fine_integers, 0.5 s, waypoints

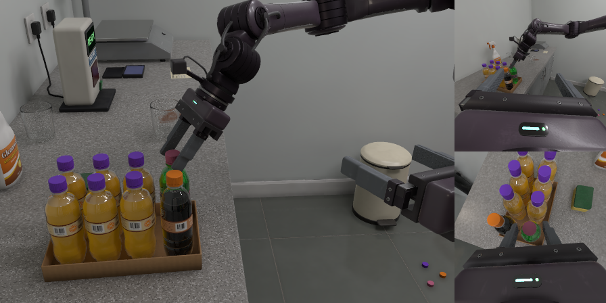R 699 28 164, 57 23 -79, 38 -93 0, 52. L 425 308 302, 42 -90 -7, -90 -41 -11, 110. Camera 655 788 578, -6 -88 -47, -100 7 0
69850,2842,16400,-28053,-5473,-9623,5198,42477,30793,30164,15483,-11180,15538,11000

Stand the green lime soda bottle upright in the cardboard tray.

66676,1596,19974,-27674,-5448,-10483,10631,42415,30808,30174,15480,-11193,15548,11000
